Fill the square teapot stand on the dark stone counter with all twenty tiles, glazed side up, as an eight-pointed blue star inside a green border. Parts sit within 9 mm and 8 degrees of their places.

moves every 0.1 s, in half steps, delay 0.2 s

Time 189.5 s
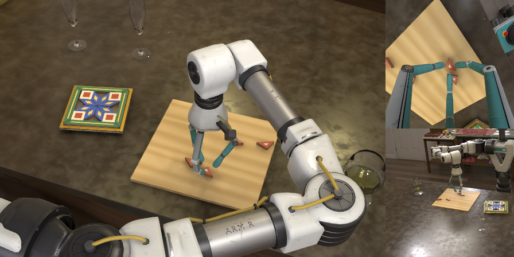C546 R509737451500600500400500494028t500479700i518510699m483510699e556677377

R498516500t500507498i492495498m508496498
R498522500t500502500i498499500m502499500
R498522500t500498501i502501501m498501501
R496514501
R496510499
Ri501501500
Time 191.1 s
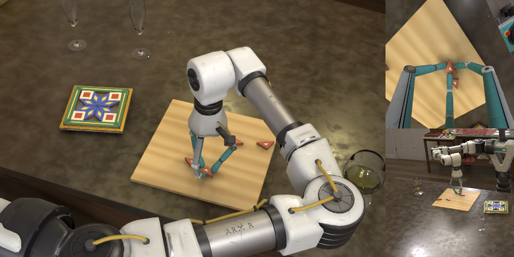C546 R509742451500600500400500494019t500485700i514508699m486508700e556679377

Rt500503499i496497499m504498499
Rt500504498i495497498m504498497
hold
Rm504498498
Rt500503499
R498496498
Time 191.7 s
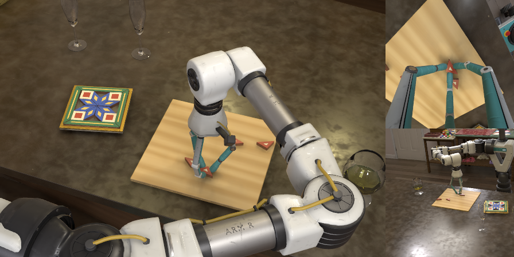C546 R509742451500600500400500494015t500487699i513508700m488507699e556679377

R498490498
R498484498
R498476498
R490470504
R479464510500498500500
R459464521500496500500
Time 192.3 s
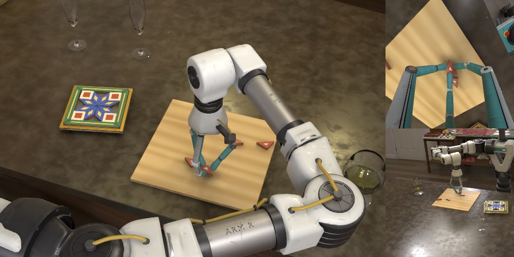C546 R510739451500600500400500494016t500487699i513508700m488507699e556679377

R433470536500490498500
R409478550500488498500
R393486561500484500500e455488601
R385492565500484500500
R382496567500484500500
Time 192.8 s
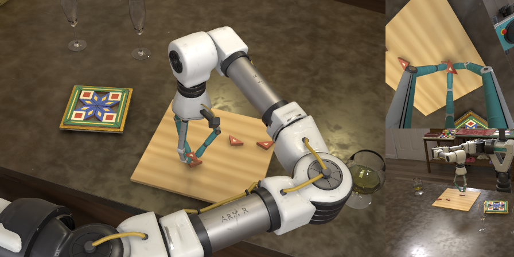C546 R499734458501600500401501489016t500487699i513508700m488507699e553676387

R379498566500484500500
R380498568502484502500
R381498565502484502500
R381498565502484502500
R381498565502484500500
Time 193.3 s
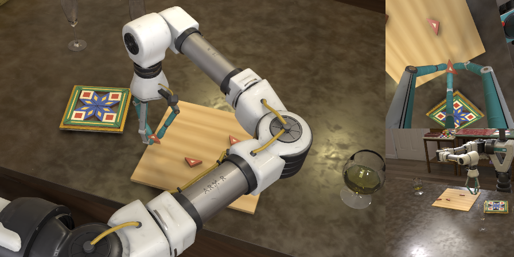C546 R475733472500600499403500477016t500487699i513508700m488507699e539674410

R380498568502484500500
R383498565502484500500
R389500562500484500500
R402504554500484500500
R416510545502484502500
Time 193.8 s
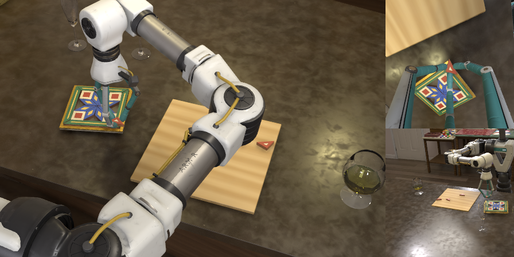C546 R451733486500600500406500466016t500487699i513508700m488507699e520673428

R437514533502488502500
R459518521502492502500
R478514512
R489508504
R494502501502498500500
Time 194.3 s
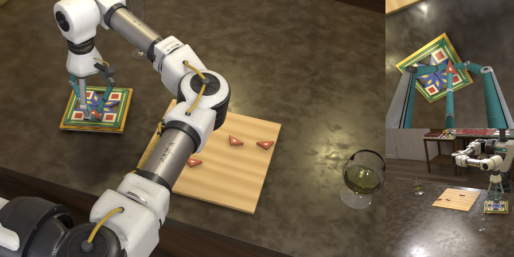C546 R437736494500600500409500458016t500487699i513508700m488507699e505674437

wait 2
R498498498500500500500
hold
R500500498
R500504498
R500506500
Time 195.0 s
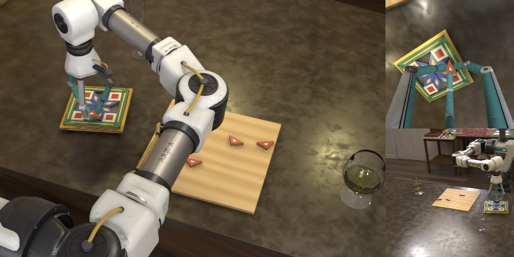C546 R436737494500600500410500457016t500487699i513508700m488507699e504675437

R498508500
R498506500t500502499m504499499
R498506498
hold
R498502498
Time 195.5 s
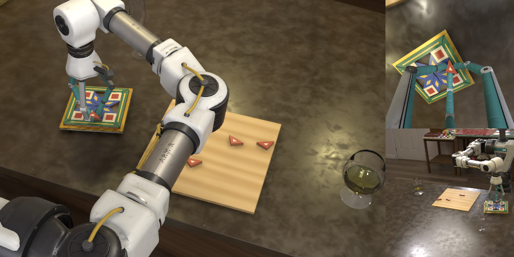C546 R437739495500600500410500457016t500486699i513508700m488507699e505675437

hold
hold
hold
Rt500502500i496498499m502499500
Rt500501500i499499500m501500500
Rt500499500i501500500m499500500
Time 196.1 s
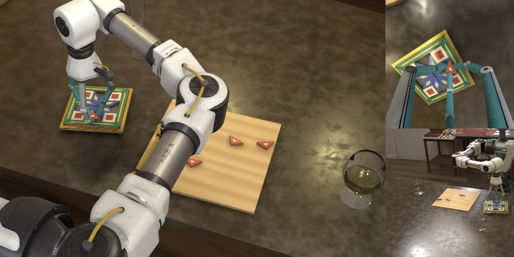C546 R437739494500600500410500457016t500486699i513508699m488507699e505676437

Rt500499500i501501500m499501500
Rt500498500i502501500m498501500
hold
hold
hold
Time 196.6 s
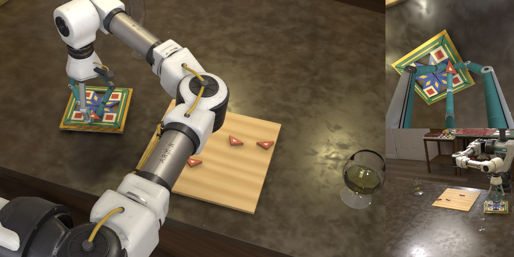C546 R437739494500600500410500457019t500485699i514509700m487508700e505676437

Ri501501500
R498492498
R500484498
R511476492500498500500t500499500
R525472481500494500500i500499500
R553474466500484500500t500499500m499500500
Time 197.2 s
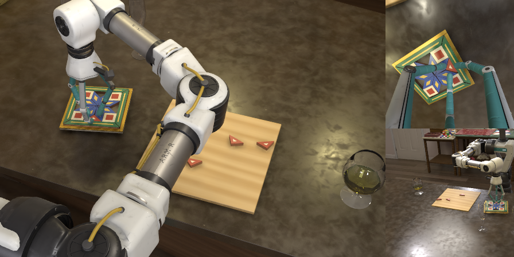C546 R437738494500600500410500457022t500484699i516510700m486509700e505675437

R575480454500474498500
R598486442500466498500
R607492437500462500500
R612496434498462500500
R614498431498462500500
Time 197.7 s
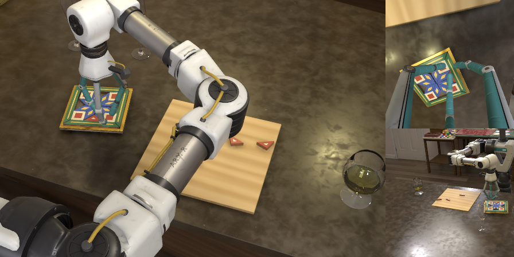C546 R448734488500600501415500447023t500483699i516509700m485509700e516674431

R614498431498462498500
R614498431500462498500
R614498431500460498500e582502400
R614498431500462498500
R608498434498462498500
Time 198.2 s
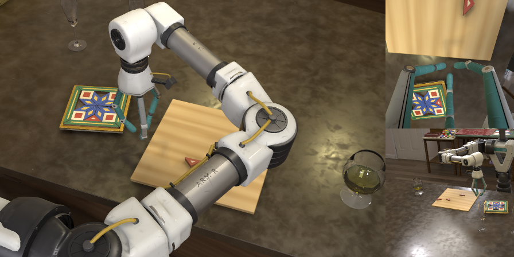C546 R472734474500600501433500426023t500483699i516509700m485509700e536676414

R601502440498462498500
R586506448498462500500
R570508457500462500500
R549510469500472500500
R531512480500482498500
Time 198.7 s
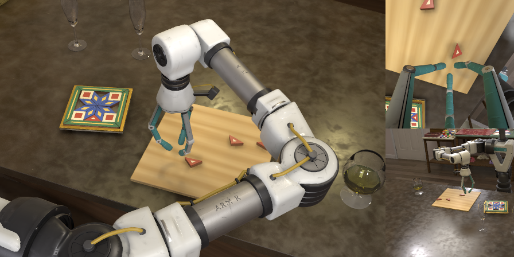C546 R494735462500600500456500410023t500483699i516509700m485509700e550676394

hold
R503504495500496498500
hold
R498498498
hold
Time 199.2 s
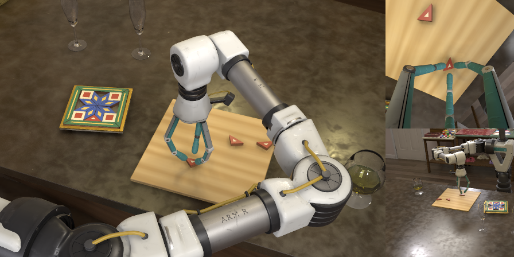C546 R501737457500600500468500405023t500483699i516509700m485509700e553678387

hold
R496506501t500496500i502501500m497502500
R496516501498498500500
R496522501i502501500
R498522500
R498516500500500500500
R498510498
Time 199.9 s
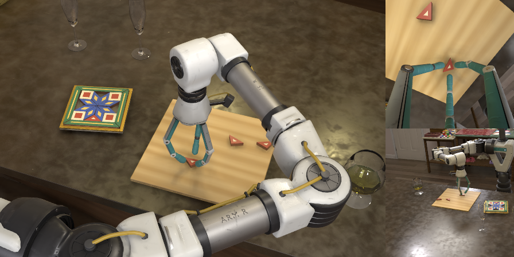C546 R501739458500600500469500405029t500479699i518510700m482510700e553679387

hold
hold
hold
R498498500t500503500i497499500m503498500
Rt500505500i495498500m505497500
Rt500505500i495497500m505497500
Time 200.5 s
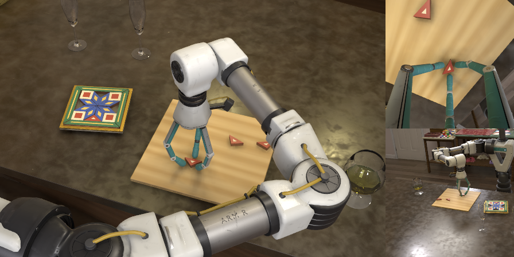C546 R501742458500600499469499405029t500479699i518510700m482510700e553680387

Rt500505500i496497500m505497500
Rt500505500i496497500m505497500
Rt500501500i499499500m502499500
Rt500503499i495497498m505497498
hold
hold
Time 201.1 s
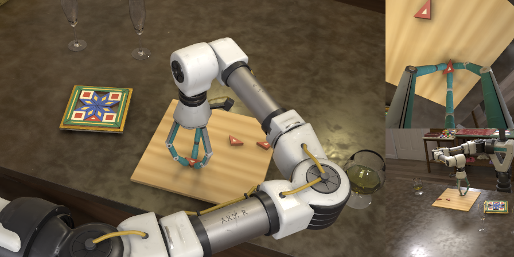C546 R501742458500600499469499405017t500485700i513507700m487507701e553680387

hold
R498496498
R498488498
R496478501
R489466506
R477460518500498500500
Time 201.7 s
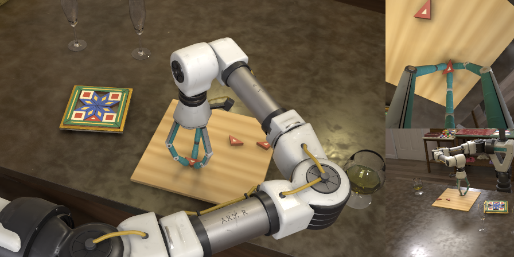C546 R501741458500600499469499405016t500485700i512507700m488507700e553680387

R456460538500496500500
R435466560500492500500
R416476578500492500500e446482597
R404486588500490500500
R398494593502490500500
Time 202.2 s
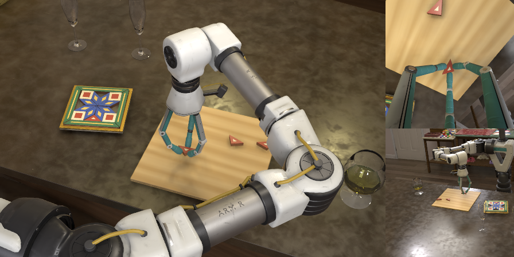C546 R496735463500600500471499404016t500485700i512507700m488507700e549677394

R397496595502490500500
R397498595502490500500
R396498593502490500500
R398498593502490500500
R398498593502490500500
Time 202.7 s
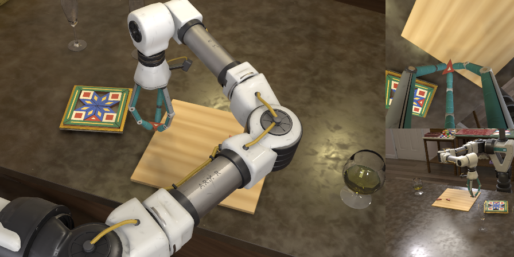C546 R476733482500600499478499403016t500485700i512507700m488507700e534675416

R399498595502490500500
R398498593502490500500
R402500590502490500500
R407502583502490500500
R421506573502490500500
